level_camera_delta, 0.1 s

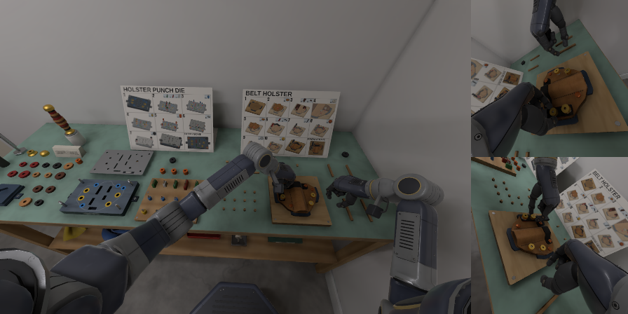R 353 569 303, 0 100 0, -57 0 82, 12, tips 15 28 124, 15 65 125, 7 43 74, -10 40 66, -22 39 59. L 176 590 367, -1 100 0, -95 -1 -30, 7, tips 15 -32 124, 15 -65 126, 7 -44 65, -10 -41 59, -22 -40 53. Base. Head 3 48. Camera 640, 0 74 67, 100 0 0

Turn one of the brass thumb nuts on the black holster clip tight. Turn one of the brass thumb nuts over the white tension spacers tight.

R501500500500500500499t500500500i500500500m500500500r500500499l501500500 L502500500500468499495t500499500i500502499m500500509r500500507l501501507 B500500500 E501500
